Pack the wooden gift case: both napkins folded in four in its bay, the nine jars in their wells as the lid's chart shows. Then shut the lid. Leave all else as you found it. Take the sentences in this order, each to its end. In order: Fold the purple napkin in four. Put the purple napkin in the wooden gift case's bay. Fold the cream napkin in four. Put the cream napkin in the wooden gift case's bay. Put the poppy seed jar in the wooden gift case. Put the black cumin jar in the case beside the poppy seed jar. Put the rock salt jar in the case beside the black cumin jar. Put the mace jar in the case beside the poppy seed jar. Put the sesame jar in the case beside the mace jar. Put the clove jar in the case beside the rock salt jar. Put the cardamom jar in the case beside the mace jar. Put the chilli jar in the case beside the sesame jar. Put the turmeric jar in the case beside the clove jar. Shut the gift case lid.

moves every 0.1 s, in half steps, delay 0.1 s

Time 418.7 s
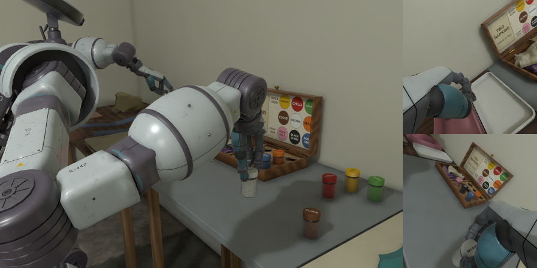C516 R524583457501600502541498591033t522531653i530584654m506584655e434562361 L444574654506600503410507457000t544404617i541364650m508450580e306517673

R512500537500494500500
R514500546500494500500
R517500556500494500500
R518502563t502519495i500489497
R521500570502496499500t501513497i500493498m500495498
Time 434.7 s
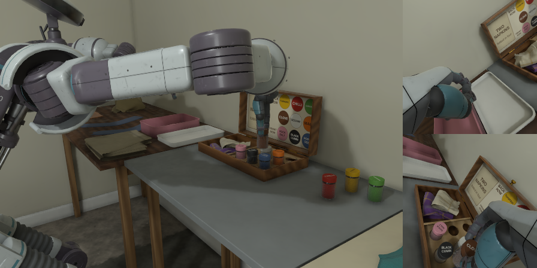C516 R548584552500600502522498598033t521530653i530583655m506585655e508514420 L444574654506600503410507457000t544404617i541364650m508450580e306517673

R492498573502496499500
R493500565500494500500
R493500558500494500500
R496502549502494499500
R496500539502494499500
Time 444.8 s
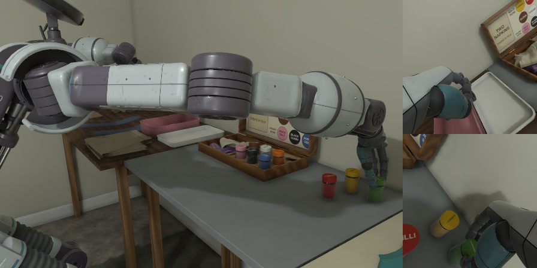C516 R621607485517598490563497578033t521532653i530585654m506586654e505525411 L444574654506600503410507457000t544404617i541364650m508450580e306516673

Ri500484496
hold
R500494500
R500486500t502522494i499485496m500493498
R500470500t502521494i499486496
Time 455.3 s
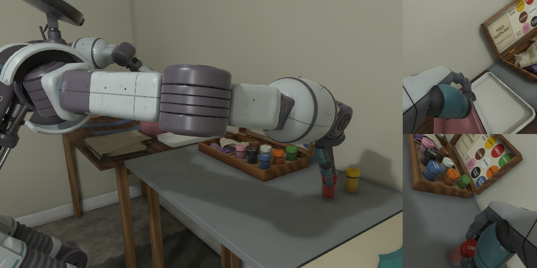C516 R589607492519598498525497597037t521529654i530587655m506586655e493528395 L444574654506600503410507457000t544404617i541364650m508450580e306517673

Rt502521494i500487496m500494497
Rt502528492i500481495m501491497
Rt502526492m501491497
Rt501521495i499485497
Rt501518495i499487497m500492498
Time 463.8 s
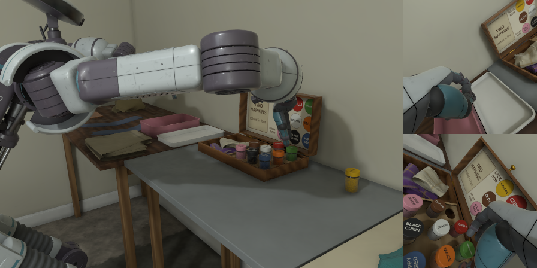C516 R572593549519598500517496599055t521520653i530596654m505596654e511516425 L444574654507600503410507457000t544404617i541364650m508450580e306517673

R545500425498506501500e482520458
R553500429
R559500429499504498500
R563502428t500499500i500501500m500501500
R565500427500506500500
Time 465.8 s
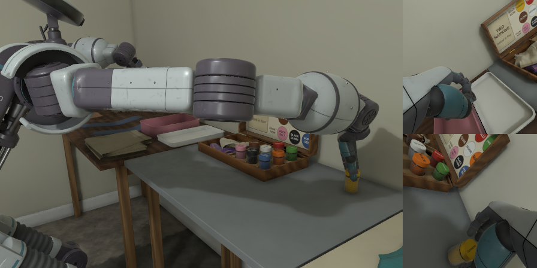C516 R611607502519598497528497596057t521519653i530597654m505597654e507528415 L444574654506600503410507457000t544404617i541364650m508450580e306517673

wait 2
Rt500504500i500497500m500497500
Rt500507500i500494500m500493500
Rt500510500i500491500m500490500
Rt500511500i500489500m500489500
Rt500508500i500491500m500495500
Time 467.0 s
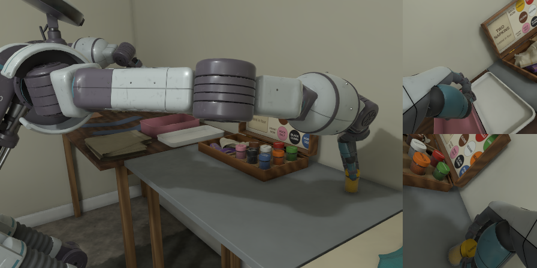C516 R611607502519598497528497596034t522531652i530585655m506585654e507528415 L444574654506600503410507457000t544404617i541364650m508450580e306517673

Rt502524494i500484496m500491497
Rt502525493i500483495m501490497
hold
hold
R500490500
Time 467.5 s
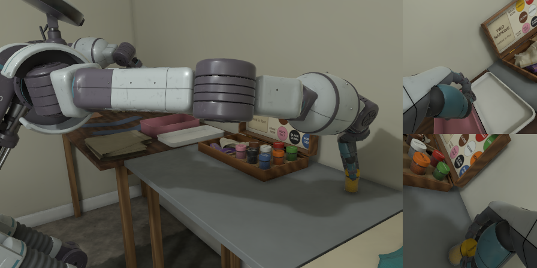C516 R611607502519598497528497596033t521531652i530584654m506584654e507528415 L444574654506600503410507457000t544404617i541364650m508450580e306517673

R500478500
R498464501
R495452504t502525493i499485496m500491497
R492440509500498500500
R488436510
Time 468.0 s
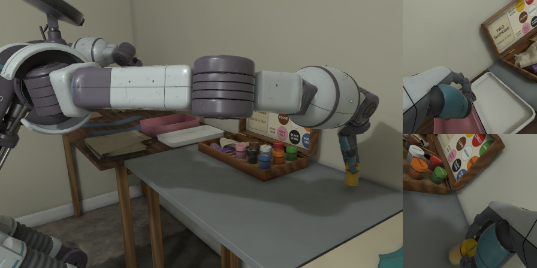C516 R611600502520598498528497596033t521531653i530584654m506584654e506525414 L444574654506600503410507457000t544404617i541364650m508450580e306517673

R487442513t502524494
R486454514498498501500
R479470522498496501500
R471484528501494502500t502523494m501492498
R463490537501494502500
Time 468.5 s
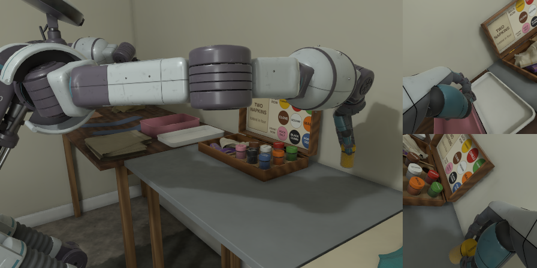C516 R606586506519598497525498597033t521531653i530584654m505584654e505521412 L444574654506600503410507457000t544404617i541364650m508450580e306517673

R454490548500494500500t501522495i499486497
R447490558500494500500e499500498
R442492565500494500500t501521495
R440494569501494502500t501520495i500487497
R440494572501494502500t501518495i500488497m500493498
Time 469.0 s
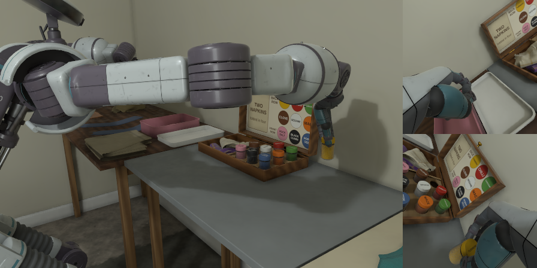C516 R594584519519598498521497598033t521531653i530585655m506584655e505520412 L444574654506600503410507457000t544404617i541364650m508450580e306517673

R443496572500494500500t501517496i500489497
R444498571500494500500t501516496
R449500570i499490497
R451500573501496502500
R452500577m501494498e516488536
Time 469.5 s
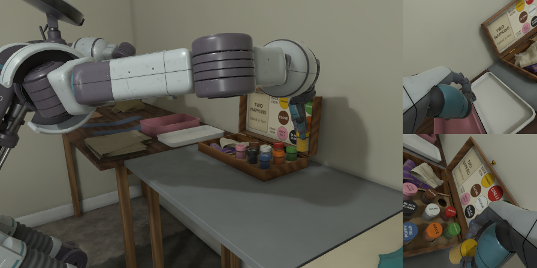C516 R580584538519598499516498599033t521531653i530584654m505584655e507516418 L444574654506600503410507457000t544404617i541364650m508450580e306517673

R452500580e518490542
R453500582500498500500t501518496i500489498m501493498
R454500583
R457500581502498499500
R464500576502498499500
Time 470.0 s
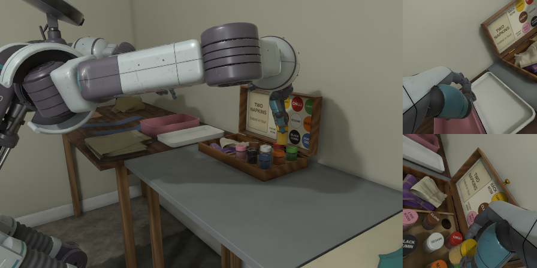C516 R566584561519598500514498599033t521531653i530585655m506584655e513510433 L444574654506600503410507457000t544404617i541364650m508450580e306517673

R470500568
R477502560500498500500t501516496i499490497
R484506554e512500544
R491510549
R496514542
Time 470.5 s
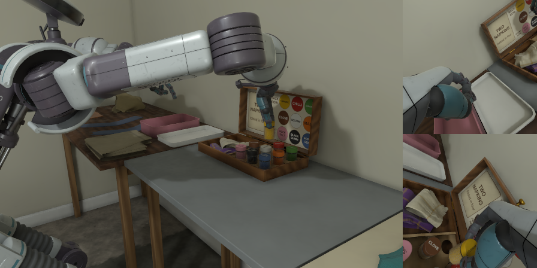C516 R560585577519598500513498599033t521531653i530585654m506584655e517508446 L444574654506600503410507457000t544404617i541364650m508450580e306517673

R501518533
R502526524t501518496
R501532514
R501536507
R501536504
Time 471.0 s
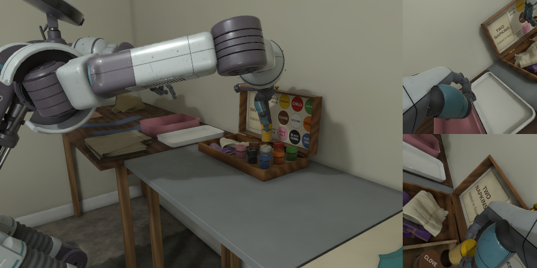C516 R559590584519598500513498599033t521531653i530585654m506584655e518509452 L444574654506600503410507457000t544404617i541364650m508450580e306517673

R501532502
R500524500
R500512500
hold
hold
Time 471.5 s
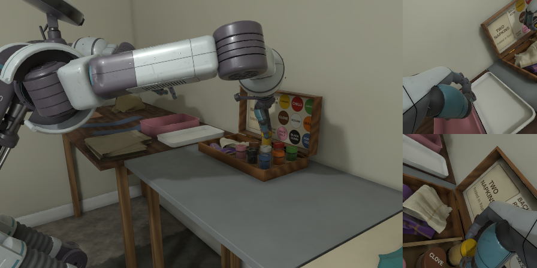C516 R560597585519598500513497599033t521531653i530585654m506584655e519512454 L444574654506600503410507457000t544404617i541364650m508450580e306517673

hold
R499504498
R499508498
R500514500
R500516500
R500520500
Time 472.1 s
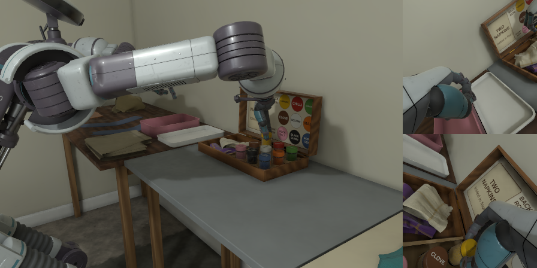C516 R559599585519598500513497599033t521531653i530585654m506584655e519512454 L444574654506600503410507457000t544404617i541364650m508450580e306517673

R500520500
R500520500
R500520500
R498516501
R498510501
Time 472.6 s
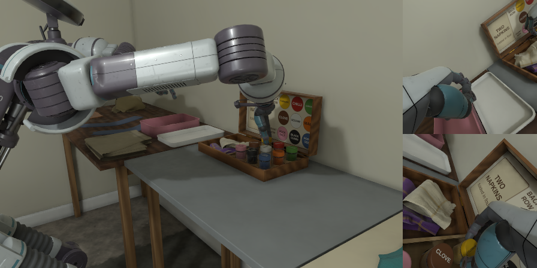C516 R560605585519598500513497599033t521531653i530585654m506584655e519514455 L444574654506600503410507457000t544404617i541364650m508450580e306517673

R500504500
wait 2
Rt501513497i500492498m500494498
Rt500505499i500497499m500498499
Rt500499500i500501500m500501500
hold
Rt500499500i500501500m500501500
Ri500501500m500501500
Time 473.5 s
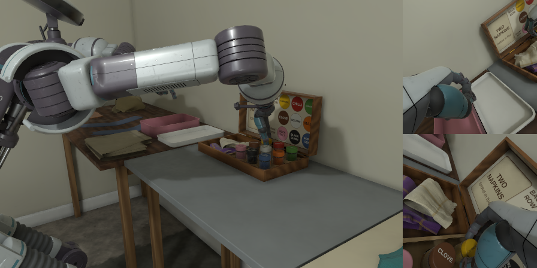C516 R559605585519598500513497599037t521529653i530586654m505586655e520514455 L444574654506600503410507457000t544404617i541364650m508450580e306517673

Rt500497500i500503500m500503500
Rt500493500i500507500m500508500
Rt500493500i500507500
R500500500
Rt501499500
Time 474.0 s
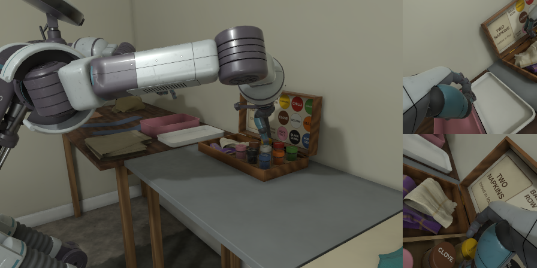C516 R560606585519598500513497599052t521522653i530594654m505594655e520515455 L444574654506600503410507457000t544404617i541364650m508450580e306517673

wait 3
R500486500
R500472500t500499500i499501500m500501499e498496491
R497456500
R493450495t500498500i500501500
R486442489499496498500t500497500i500503500m500503500
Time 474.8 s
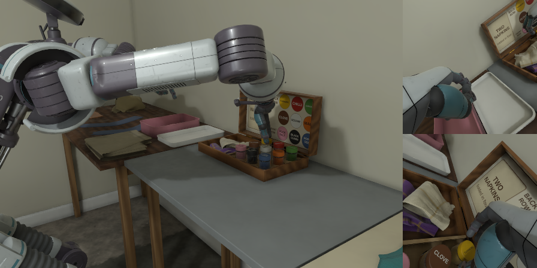C516 R559599585519598500513497599053t521521653i530595654m505595654e519512453 L444574654506600503410507457000t544404617i541364650m508450580e306516673

R478442482500490497500t500498500i500502500m500502500
R472446479499486496500t500495500i500504500m500505500
R474452477499482493500t500498500i500501500m501501500
R474456477499480493500t500496500i500504500m501504500
R472460479498480494500t500499500i500501500m500501500
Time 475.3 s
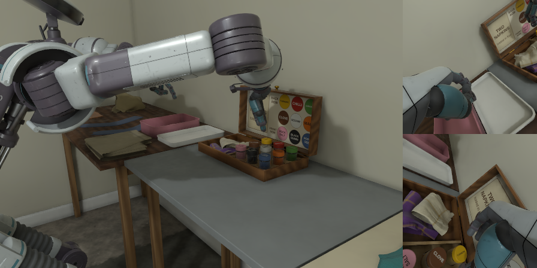C516 R554586580523597502503497600062t521517653i530599654m506599654e517508446 L444574654507600503410507457000t544404617i541364650m508450580e306516673

R472464479498480494500t500496500i500504500m500504500e492502471
R474468480498480494500t500495500i500505500m500505500
R485482484499488496500
hold
R500502500
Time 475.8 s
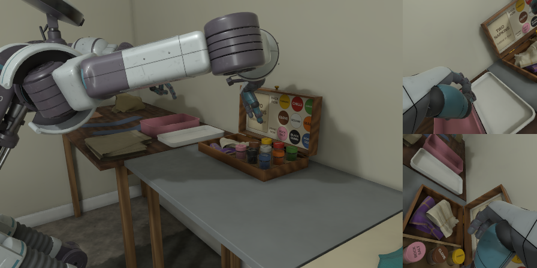C516 R548577575529596506486498599073t521511653i530605654m506605654e514507438 L444574654507600503410507457000t544404617i541364650m508450580e306517673

hold
hold
hold
Rt501499500i500502500m500499500
Rt500494501i498508501m500486497
Rt500485501i495512501m501460475
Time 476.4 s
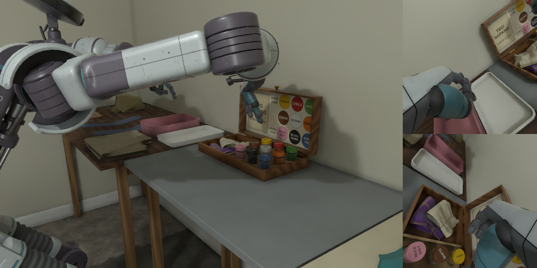C516 R548578575529596505487499599074t521511653i530606654m506605654e514507438 L444574654506600503410507457000t544404617i541364650m508450580e306517673

Rt500483500i493518499m502454453
Rt500483498i494516497m502470449
Rm502489468
Rm501498488
Rm500499495
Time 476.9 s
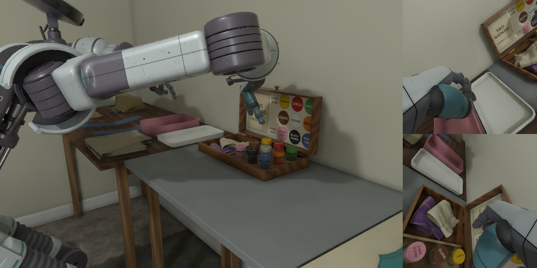C516 R548578575529596505487499599083t521487652i522627654m509555596e514507438 L444574654506600503410507457000t544404617i541364650m508450580e306517673

hold
Rm500500498
R500494500500498500500t501502501i500499500
R501482502500496497500i500497501
R503470503500494497500t500511503i500489503m500500497
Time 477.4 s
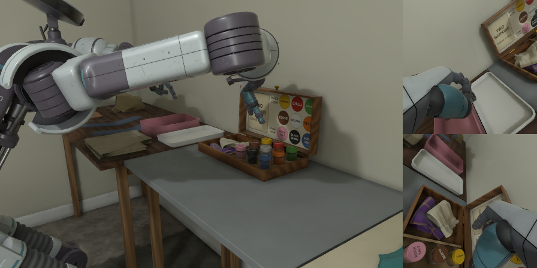C516 R548576575529595506485499599080t522488653i522622655m509554593e514507438 L444574654506600503410507457000t544404617i541364650m508450580e306517673

R501464504500494497500t500502501i499500500m499500500
R503462507502492496500t500503500i500499499m500500501
R505458509502488493500t500501499
R507454512502486493500t500503500i500499499
R508450517502486493500t500504500i500498500
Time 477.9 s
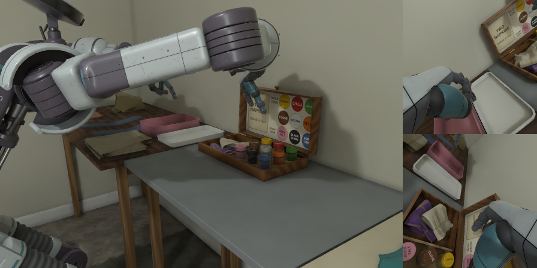C516 R549565577533594510476498597071t522495653i522619655m509554593e514504438 L444574654506600503410507457000t544404617i541364650m508450580e306517673

R512448521501486494500t500504500i500495500
R513448523502486493500t500504500
R516454523502486493500t500504500i500496500
R518460522502486493500t500504500i500496500e506502521
R520466525502488493500t500504500i500496500
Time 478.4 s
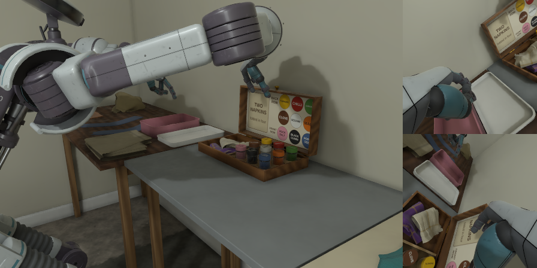C516 R553553583537592516464498593061t522502654i522612655m509554593e515502444 L444574654506600503410507457000t544404617i541364650m508450580e306517673

R523474525502488493500t500503500i500496500
R527478530502488493500t500506500i500496500
R529480533501488494500t499503500i499496500
R531482534501490494500t499505500i499496500
R532484533502490493500i500496500
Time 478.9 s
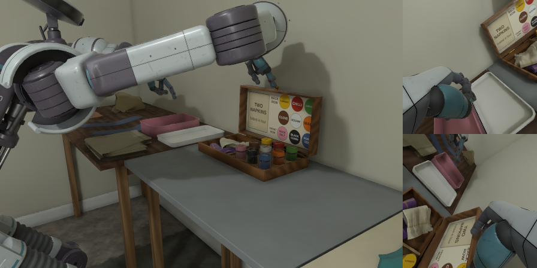C516 R559547590539590521455499589053t521507654i521606655m509554593e516503451 L444574654506600503410507457000t544404617i541364650m508450580e306517673

R531488529502488493500t500506500i500496500
R527492524502488493500t500508500i500496500
R526498520502492496500t500510500i500495500
R522500518t500503500i500495500
R519506513t500503500i500495500
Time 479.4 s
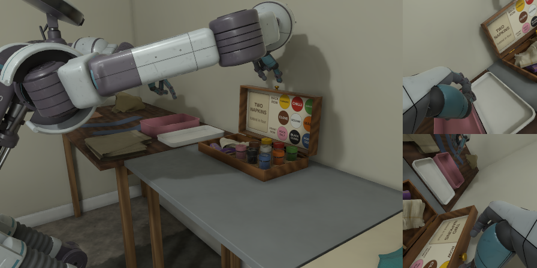C516 R567544598541587526447500585039t521518654i521599655m509554593e518504460 L444574654506600503410507457000t544404617i541364650m508450580e306517673

R516512510t500503500i500495500
R515516509t500507500i500495500
R515518509t500504500i501494500
R509516505t500504500
R504510502t500502499i500496499
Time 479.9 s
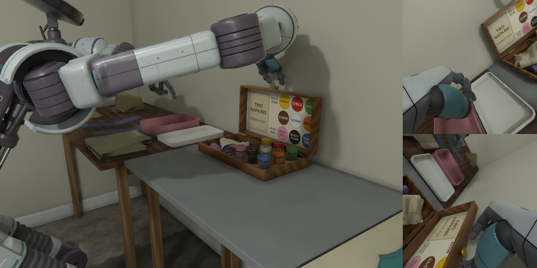C516 R571548600541587526447500585029t521523654i522592655m509554593e519506464 L444574654506600503410507457000t544404617i541364650m508450580e306517673

Rt501508499i501492499m500500497
Rt500501500i500499500m499500500
Rt500501500i500499500m500500501
R501504502t500501500
R504512505i500498500
